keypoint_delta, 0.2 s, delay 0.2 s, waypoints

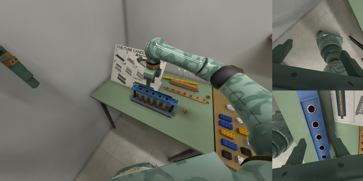R 85 377 391, 2 100 0, 48 -1 88, 55. L -347 174 174, -1 100 0, 98 1 21, 110. Base. Camera 1378, 0 74 67, 100 0 0

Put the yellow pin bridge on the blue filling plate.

R500501500500499499500500499 L499500501501499499501501500 B501496505
